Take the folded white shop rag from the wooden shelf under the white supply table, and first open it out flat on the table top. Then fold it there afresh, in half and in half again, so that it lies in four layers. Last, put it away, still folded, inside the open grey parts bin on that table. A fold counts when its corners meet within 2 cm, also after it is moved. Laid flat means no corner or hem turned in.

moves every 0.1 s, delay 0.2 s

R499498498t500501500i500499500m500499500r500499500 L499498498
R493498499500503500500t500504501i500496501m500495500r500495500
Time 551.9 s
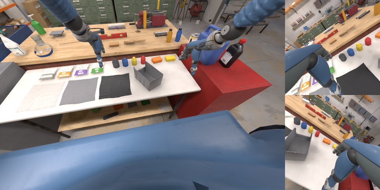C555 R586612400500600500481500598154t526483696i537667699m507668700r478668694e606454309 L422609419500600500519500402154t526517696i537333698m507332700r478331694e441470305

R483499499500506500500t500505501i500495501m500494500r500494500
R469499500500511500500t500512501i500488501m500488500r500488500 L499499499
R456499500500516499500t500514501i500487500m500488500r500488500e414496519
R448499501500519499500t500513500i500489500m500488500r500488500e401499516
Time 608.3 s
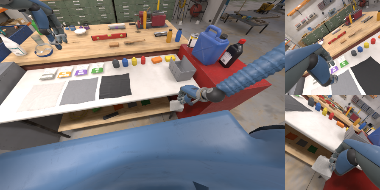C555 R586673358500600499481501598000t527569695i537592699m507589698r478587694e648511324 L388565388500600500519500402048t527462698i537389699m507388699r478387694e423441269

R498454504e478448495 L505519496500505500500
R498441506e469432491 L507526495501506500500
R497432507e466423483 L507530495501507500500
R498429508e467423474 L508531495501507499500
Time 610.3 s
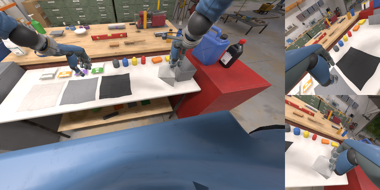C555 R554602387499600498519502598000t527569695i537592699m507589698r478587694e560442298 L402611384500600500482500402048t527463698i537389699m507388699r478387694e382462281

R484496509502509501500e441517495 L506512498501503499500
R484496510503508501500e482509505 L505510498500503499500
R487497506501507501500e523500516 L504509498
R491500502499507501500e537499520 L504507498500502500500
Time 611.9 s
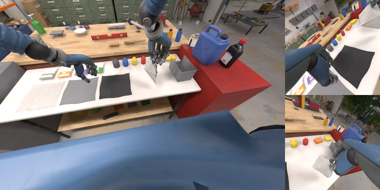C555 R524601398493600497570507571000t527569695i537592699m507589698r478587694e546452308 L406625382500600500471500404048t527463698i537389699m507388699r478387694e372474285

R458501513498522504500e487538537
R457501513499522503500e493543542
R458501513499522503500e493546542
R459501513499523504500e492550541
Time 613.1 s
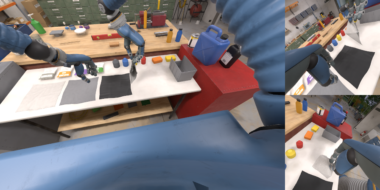C555 R485603410484599499599516505000t527569695i537592699m507589698r478587694e534487335 L407625382500600500471500404048t527463698i537389699m507388699r478387694e372474285

hold
hold
hold
R502499500 L502498499
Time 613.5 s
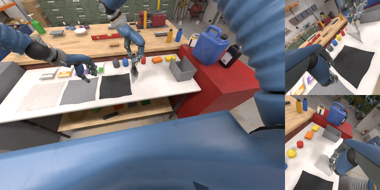C555 R485603410483599500598517506000t527569695i537592699m507589698r478587694e534487336 L407625382500600500471500404048t527463698i537389699m507388699r478387694e372474285

R503499500 L503498499
hold
hold
hold
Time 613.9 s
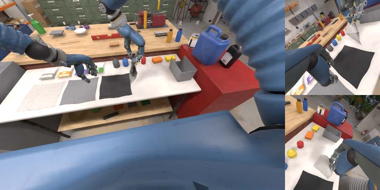C555 R485603411483599500598517506000t527569695i537592699m507589698r478587694e535487336 L407625382500600500471500404048t527463698i537389699m507388699r478387694e372474285

hold
hold
hold
hold
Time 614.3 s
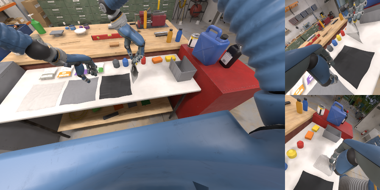C555 R485603411483599500598517506000t527569695i537592699m507589698r478587694e535487336 L407625382500600500471500404048t527463698i537389699m507388699r478387694e372474285

R502498499500501500500
hold
R503501499500500499500
R505507498500500497500
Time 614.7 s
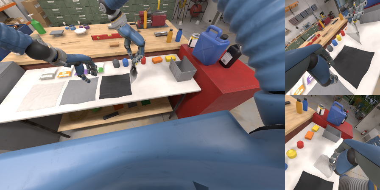C555 R486603411483599500598517505000t527569695i537592699m507589698r478587694e535487336 L407625382500600500471500404048t527463698i537389699m507388699r478387694e372474285

R508516497500500494500
R511526496501500490500e479533508
R515534496501500486500e478544512
R519538497501500485500
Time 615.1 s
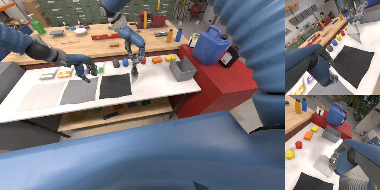C555 R487606411487599499599513505000t527569695i537592699m507589698r478587694e533489336 L407625382500600500471500404048t527463698i537389699m507388699r478387694e372474285

R523539497501500486500
R528538498501500489500
R532535498502500492500 L502498499
R535533498501500495500
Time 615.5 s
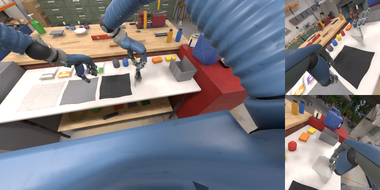C555 R494620410504600500600496505000t527569695i537592699m507589698r478587694e527500339 L407626382500600500471500404048t527463698i537389699m507388699r478387694e373474285

R538531499501500496500
R538532499500500496500
R538531500500500495500
R536530500500500494500
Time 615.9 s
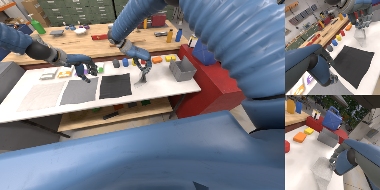C555 R506631410510599501599490505000t527569695i537592699m507589698r478587694e528505342 L407625382500600500471500404048t527463698i537389699m507388699r478387694e373474285

R533528499501500494500e497527507
R532527499501500493500e494528505
R531526499501500492500
R532525499501500491500
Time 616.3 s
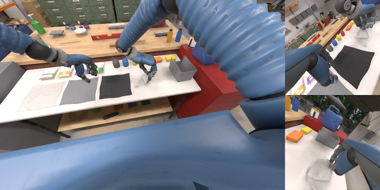C555 R517642410516599501599484505000t527569695i537592699m507589698r478587694e531510344 L407625382500600500471500404048t527463698i537389699m507388699r478387694e372474285

R531523500501500491500
R530520499501500492500
R528515499501500492500
R527509499501500492500
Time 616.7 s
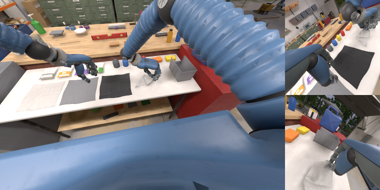C555 R528650410526597501597474505000t527569695i537592699m507589698r478587694e529517346 L407625382500600500471500404048t527463698i537389699m507388699r478387694e372474285

R526506500501500493500
R521508499
R516510499500500499500
R508512499500500503500
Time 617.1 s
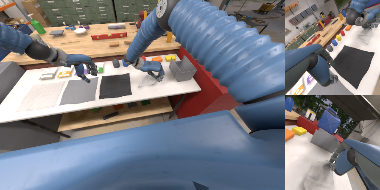C555 R537654410534594502594466505000t527569695i537592699m507589698r478587694e529523347 L407625382500600500471500404048t527463698i537389699m507388699r478387694e372474285

R502512499500500505500
R499510499500500506500
R498507499500500505500
R500503499
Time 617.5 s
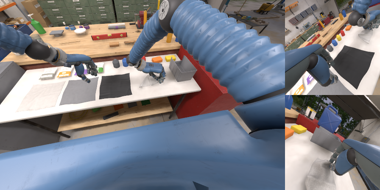C555 R539658411531595502595469505000t527569695i537592699m507589698r478587694e531524348 L407625382500600500471500404048t527463698i537389699m507388699r478387694e372474285

hold
hold
hold
R503501499500500508500
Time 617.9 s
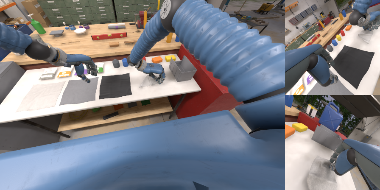C555 R538660411528596502596472505000t527569695i537592699m507589698r478587694e533524349 L407625382500600500471500404048t527463698i537389699m507388699r478387694e372474285

R505503499499500516500
R507504499499500522500e544474510
R507503499498500523500
R506501499499500517500t502507497i499490497m500498499r500502500
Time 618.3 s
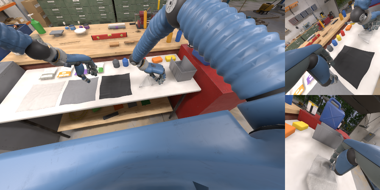C555 R539661411522598502597478505000t527569695i537592699m507589698r478587694e537521349 L407625382500600500471500404048t527463698i537389699m507388699r478387694e373474285

R506499499t501495501i499498499m500503501r500506500
R506499499t500485503i500504500m500508501r500510500
R508498499t500486503r500508500
R508498500t500483503i500509501m500508501r500508500
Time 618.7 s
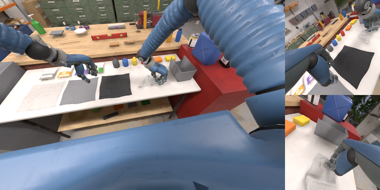C555 R539663410500600501600500505000t526566695i537591699m507590698r478590694e549512351 L407625382500600500471500404048t527463698i537389699m507388699r478387694e371474285

R509499499t500487502i500505501m500504501r500504500
R509499499t500486501i500505500m500505500r500505500
R509500499
R508500499t500490500i500505500m500505500r500505500
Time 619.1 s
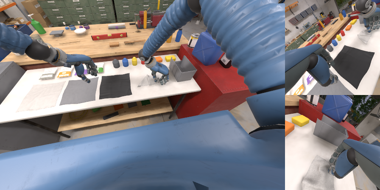C555 R541662411500600501600500505023t526550698i537599700m507599700r478599694e552512352 L407626382500600500471500404048t527463698i537389699m507388699r478387694e372474285

R508500499m500504500r500504500
R508500499t500494499i500505500m500505500r500505500
R509500499t501494499i500505500m500505500r500505500
R509500498r500504500
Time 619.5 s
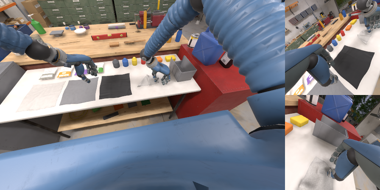C555 R544662411500600501600500505040t526538698i537604700m507604699r478605694e553511352 L407625382500600500471500404048t527463698i537389699m507388699r478387694e372474285

R509499498t501496500i500505500m500505500r500505500
R509499499t500499500
R509499499t500498500i500505500m500505500r500505500
R509499500t500500501
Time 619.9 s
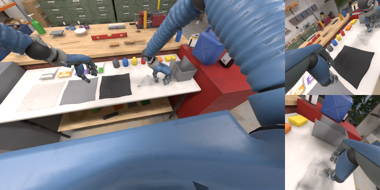C555 R546663411500600501600500505051t527533697i537609700m507609700r478610694e555510352 L407625382500600500471500404048t527463698i537389699m507388699r478387694e372474285

R508499499
R506499499t500502500
R504499499t500504500 L502498500
R502494499 L510499502500498500500
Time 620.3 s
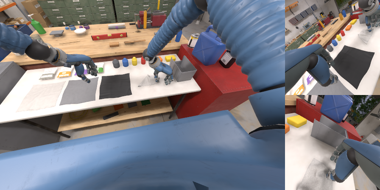C555 R549662411500600501600500505057t527531698i537614700m507614700r478615694e556510352 L407625382500600500471500404048t527463698i537389699m507388699r478387694e372474285

R502487499t500504500 L520500504500497500500
R501476499 L536501508500494500500
R502469500500499500500e502485495 L548502511500492501500
R501467500500495500500 L552502512500492501500
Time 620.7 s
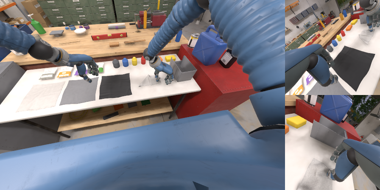C555 R549660410500600501600500505053t527535698i537614700m507614700r478615694e557509352 L410626383501600500473500404048t527463698i537389699m507388699r478387694e374474287

R502471500499490500500 L550503511500493501500e551501531
R501476500499484500500 L543502509501494500500e543503526
R500479501500480500500 L538502508501494500500e538505522
R500481501500477500500 L535503507501494500500e538506520
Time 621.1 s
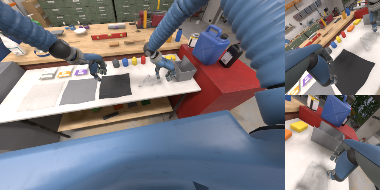C555 R549650411500600501599500512052t527536698i537614700m507614700r478615694e558500349 L426627387500600499482499402048t527463698i537389699m507388699r478387694e390471295

R500481500500476500500 L535503507501494500500e540506520
R501481501500476499500 L536503508501495500500
R501481501500476499500 L537502509501495500500
R501483501500477500500 L537503509500495500500
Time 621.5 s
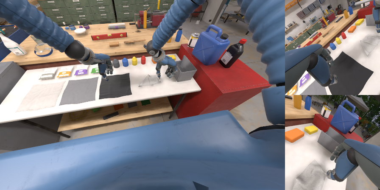C555 R549645411500600501592500538052t527536698i537614700m507614700r478615694e561491345 L438628390500600500489500401048t527463698i537389699m507388699r478387694e403471301

R500484501500477500500 L536503508500494500500
R500485501500477500500 L536503508501494500500
R500486500500476500500 L535503508501494500500
R500488500500477500500 L534503507501495500500
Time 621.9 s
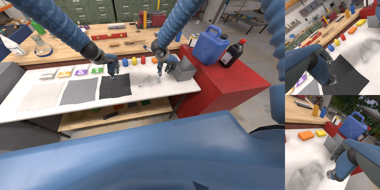C555 R549640412500600500578500562052t527536698i537614700m507614700r478615694e564483341 L450630393500600499496499400048t527463698i537389699m507388699r478387694e419471305

R500489500500477500500 L532504507501495500500
R500491500500477500500 L530503506501495500500
R500492500500477500500 L527503505501495500500
R500495500500476500500 L526502505501495500500e536513504
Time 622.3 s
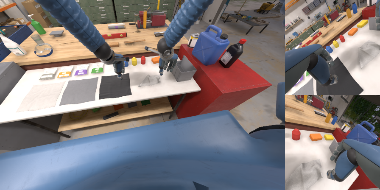C555 R549636413500600500558500582052t527536698i537614700m507614700r478615694e569478338 L461632396500600499502499400048t527463698i537389699m507388699r478387694e436473307

R500496499500476500500r500499500 L526503505501495500500e530514504
R501498500501477500500t500504500i500498500m500499500 L526503505501495499500e527515505
R501499500500477500500t499500500i500499500m501500500 L525504505501496499500e527516504
R501501499500477500500t499500500m500499500 L525503505501496500500e524516505
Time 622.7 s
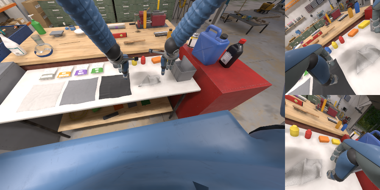C555 R549635414500600500532500595052t527536698i537614700m507614700r478614694e577475336 L470633399500600500509500400048t527463698i537389699m507388699r478387694e449475307

R500501500500477500500t499500500r500499500 L525503505501496500500e519516506
R500500500500477501500t500501500i500499500m500499500 L525504504500495500500e513517508
R501500500500477501500m500499500 L524504504500495500500e504518511
R501500500501480501500 L520504503500496500500e498517512
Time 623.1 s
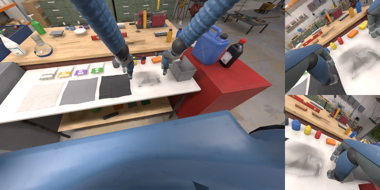C555 R549635414501600500505500600050t526537698i537613700m507613700r478614694e587476336 L479635401500600500514500401048t527463698i537389699m507388699r478387694e457478307

R501500500501485501500 L516502502e494515511
R500499499501491501500 L509500500501498499500e494512509
hold
R499498498500499500500
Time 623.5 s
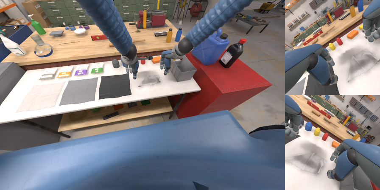C555 R549636414500600500483500598049t526538698i537612700m507612699r478613694e598478335 L485636402499600500518500402048t527463698i537389699m507388699r478387694e458481309

hold
hold
hold
hold
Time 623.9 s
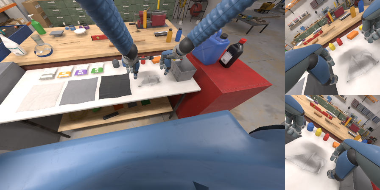C555 R550636414500600500481500598049t526538698i537612700m507612699r478613694e601479335 L486636402500600500519500402048t527463698i537389699m507388699r478387694e457482310

hold
R498498498 L497498498
R497498498
hold
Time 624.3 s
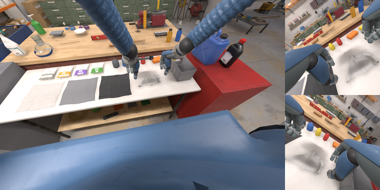C555 R550636414500600500481500598049t526538698i537612700m507612699r478613694e600479335 L486636402500600500519500402048t527463698i537389699m507388699r478387694e457482310

L498499498
hold
hold
L500501498500504500500e492508508
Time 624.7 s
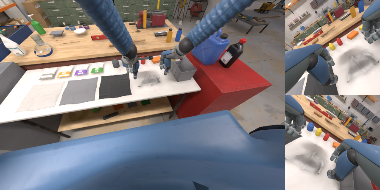C555 R549636414500600500481500598049t526538698i537612700m507612699r478613694e600479335 L486636402500600500519500402048t527463698i537389699m507388699r478387694e457482310

L502504497500508500500i500499500r500501500e484511511
L505508497500514500500t500497500i500501500e472515516
L508511496500518500500t500499500m500501500e461520520
L510513496500521500500t500497500e454525522
